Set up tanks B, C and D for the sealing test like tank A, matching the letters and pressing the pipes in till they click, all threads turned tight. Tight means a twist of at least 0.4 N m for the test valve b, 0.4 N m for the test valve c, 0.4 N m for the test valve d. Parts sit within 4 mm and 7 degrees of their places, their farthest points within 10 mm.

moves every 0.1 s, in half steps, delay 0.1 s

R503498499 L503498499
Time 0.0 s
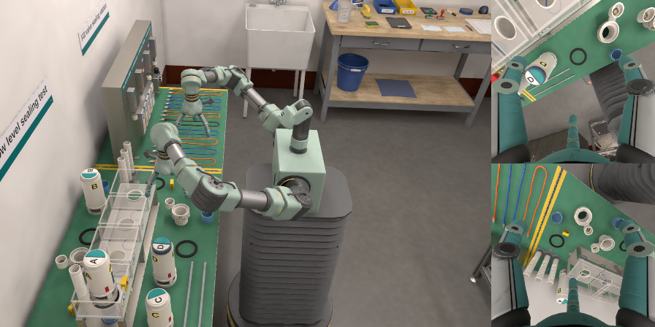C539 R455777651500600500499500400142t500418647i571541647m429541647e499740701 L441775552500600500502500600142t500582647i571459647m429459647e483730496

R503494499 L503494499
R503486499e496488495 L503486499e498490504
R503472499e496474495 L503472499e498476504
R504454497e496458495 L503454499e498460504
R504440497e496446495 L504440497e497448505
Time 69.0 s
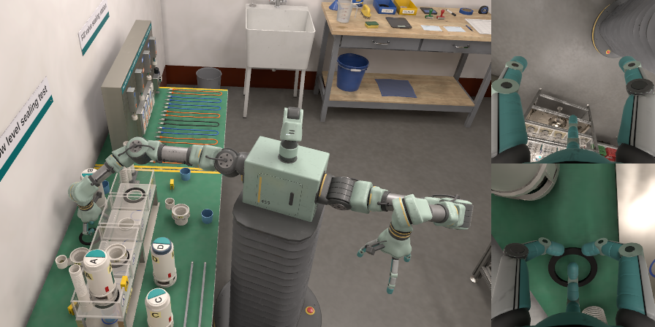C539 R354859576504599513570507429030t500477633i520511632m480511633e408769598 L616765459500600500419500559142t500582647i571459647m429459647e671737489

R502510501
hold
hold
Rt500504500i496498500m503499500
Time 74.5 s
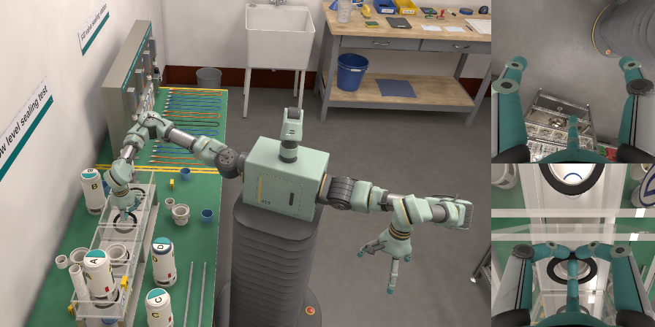C539 R395824566500598521586511450013t500486632i511506632m486507633e416752619 L616765459500600500419500559142t500582647i571459647m429459647e671737489

R503528513
R503524513
R502520510m506498496
R501518507t500501499i498501499m505498497
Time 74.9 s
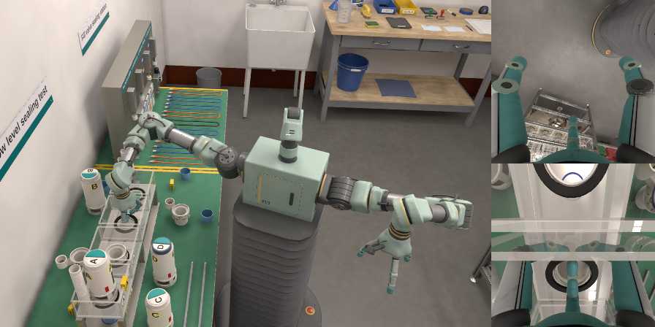C539 R395829567500598521586510450013t500485633i512506633m486507632e417753620 L616765459500600500419500559142t500582647i571459647m429459647e671737489

R502512505
Rm504499498
R502506505t500501500i499500500m501500500
Rt500499500i500501500m499501501
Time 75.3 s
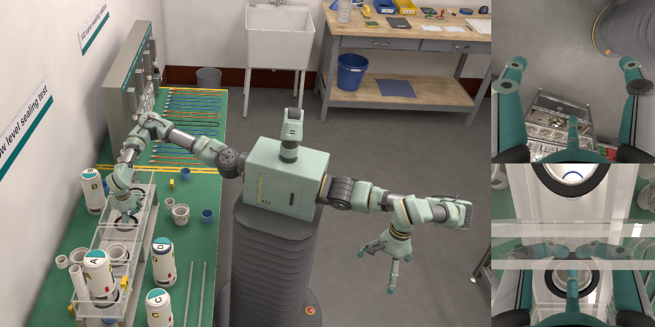C539 R395830568500598521586511450013t500485633i512506633m486506630e417754620 L616765458500600500419500559142t500582647i571459647m429459647e671737489

Rt500498500i502501500m498501501
Rt500496500i503502500m496502502
Rt500496500i504502500m495503502
Rt500496500
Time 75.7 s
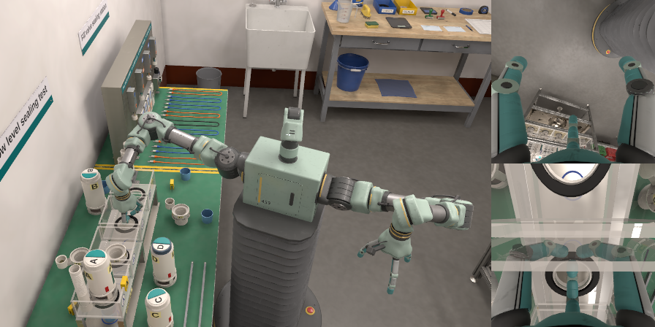C539 R395831567500598521586511450016t500482633i513507633m486506629e416754620 L616765458500600500419500559142t500582647i571459647m429459647e671737489

Ri503502500m494504504
R500498504t500497500i503501500m494504504
R501490503m494504505
R501474498m493505505
R501448494i502500500m495504504
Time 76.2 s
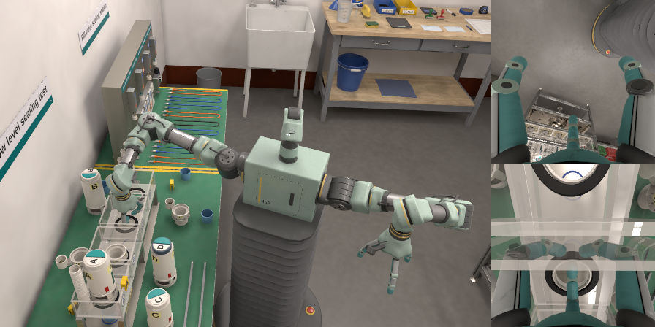C539 R395831567500598521586511450023t500479632i516509632m483508630e416754620 L616765458500600500419500559142t500582647i571459647m429459647e671737489

R501418489m502499500
R502392488i500499500m504497498
R502378488t500501500i500501500m504498498
R502388492m502499499e500484496
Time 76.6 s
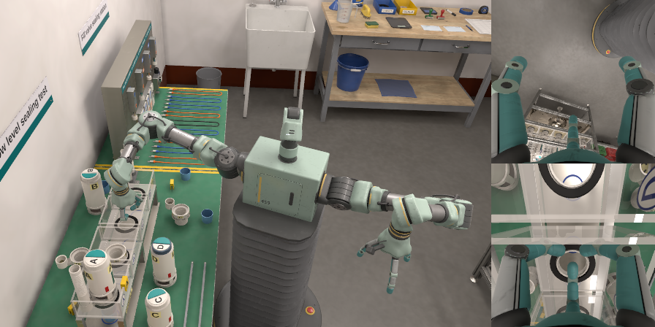C539 R395821566500598521586511450026t500478633i518509632m481510633e417752620 L616765459500600500419500559142t500582647i571459647m429459647e671737489

R501410494t500502500e498490495
R501440498t500501500m500500501
R501462498
hold
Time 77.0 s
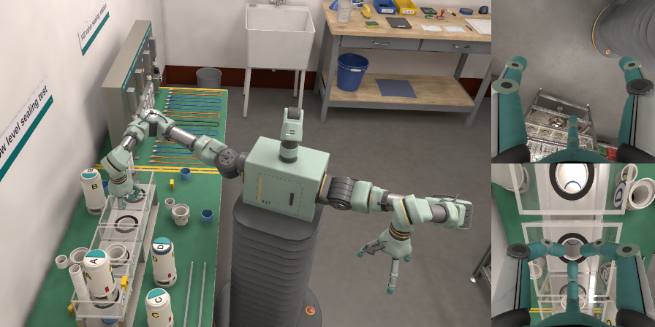C539 R395806565500598521586511450024t500480633i517510632m483509632e417750620 L616765459500600500419500559142t500582647i571459647m429459647e671737489

R502488501
hold
hold
hold
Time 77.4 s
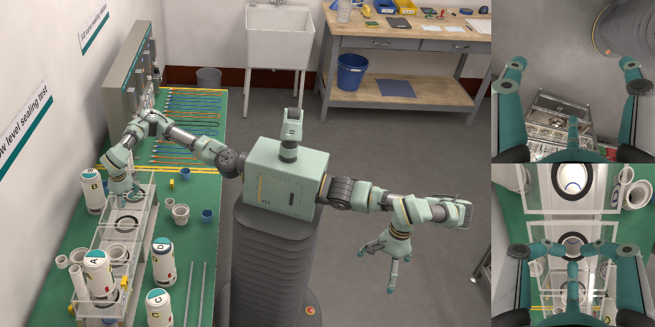C539 R395804564500598521586511450024t500480633i518510632m482509633e417749619 L616765459500600500419500559142t500582647i571459647m429459647e671737489

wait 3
R484490487496502500500t500496500i504502500m497503500
R462480469491502500500t500488501i511506501m489507501
R435474444487504500500t500485506i518510511m482511511
R414476426482504500500t500477514i522513514m478513514
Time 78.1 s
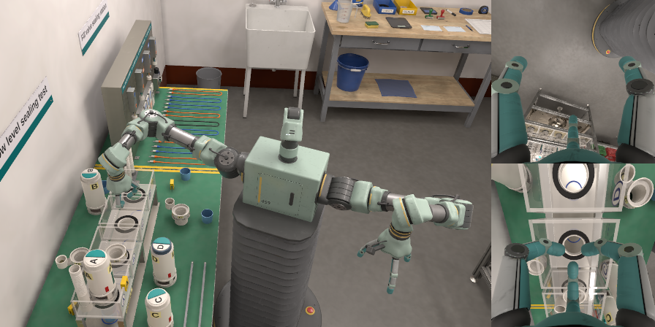C539 R393803563500598519586510449032t500475633i521512633m479512633e416750618 L616765459500600500419500559142t500582647i571459647m429459647e671737489

R402482415479504501500t500479512i518511511m482511511
R396488410477504501500
R394494409477504501500
R394502409478504504500i502501500m498501500
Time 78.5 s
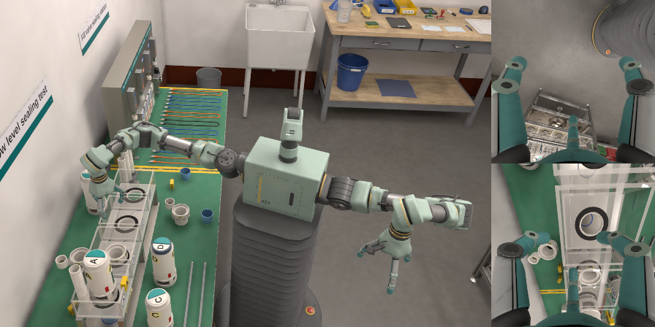C539 R379800550501600510585504447083t500451647i543525646m457525647e410757606 L616765458500600500419500559142t500582647i571459647m429459647e671737489

R400522415478504502500t500499500e474556385
R410546422480504503500t500499500
R428578438485504503500
R449606455489502503500
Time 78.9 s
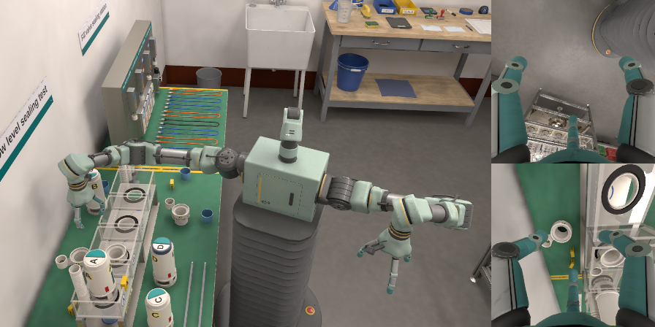C539 R363802536501600498583498445088t500448647i545526646m455526647e405767589 L616765459500600500419500559142t500582647i571459647m429459647e671737489

R464628470493502505500
R473634479
R481616485495500504500
R487592491496500503500
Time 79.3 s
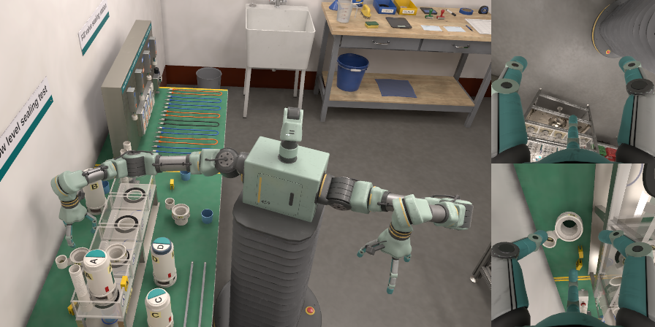C539 R356820530500600493583496444088t500448647i545526646m455526647e405775582 L616765459500600500419500559142t500582647i571459647m429459647e672737489

R492558494
R497536496
hold
R502506501
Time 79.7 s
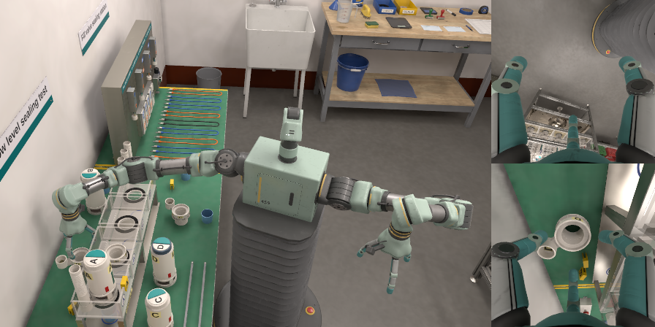C539 R354832528500600491583496444088t500448647i545526646m455526647e406780581 L616765459500600500419500559142t500582647i571459647m429459647e672737489

hold
hold
hold
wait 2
R502518501
